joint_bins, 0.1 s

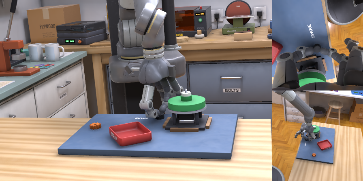R joints -1 23 1 114 -12 52 -155, 532 24 34, -4 3 -100, -78 62 5, 18, tips 0 -23 158, 30 94 176, 0 18 161, -30 95 176. Torso joints 697. Camera 1838 -117 445, -97 6 -25, 8 99 -8

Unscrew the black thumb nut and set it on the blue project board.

128 128 128 128 128 128 128 41 128 127 128 128 128 128 128 129 128 128 128 128 128
